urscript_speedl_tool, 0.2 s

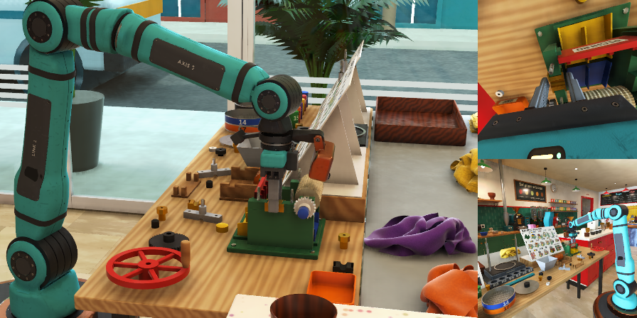R 79 526 1390, 0 100 -1, 19 1 98, 35. Base. Camera 1414, 0 30 96, 100 -1 0

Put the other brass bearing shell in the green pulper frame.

speedl(in_tool([0.001, -0.002, -0.118, -0.01, 0.01, 0.00]), a=5)
rq_move(175)
set_base([0.000, 0.000, 0.00])
